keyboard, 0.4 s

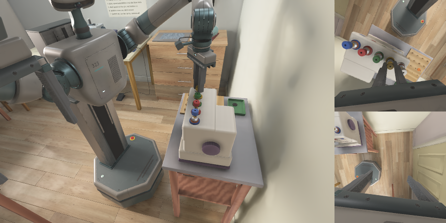R -249 222 187, 0 100 0, -44 0 -90, 128. L 108 396 596, 0 100 1, -38 0 92, 24. Base. Camera 693, -5 66 75, 100 7 0

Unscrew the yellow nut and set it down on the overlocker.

L> q12 z15
